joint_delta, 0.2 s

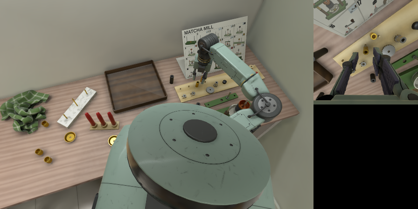R joints 62 108 -84 103 -71 92 50, 705 -73 84, -1 -1 -100, -15 -99 1, 37. Torso joints 612. Base. Camera 10 53 941, 50 8 -86, 14 -99 -1

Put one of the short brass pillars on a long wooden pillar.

R500492491506491491502500
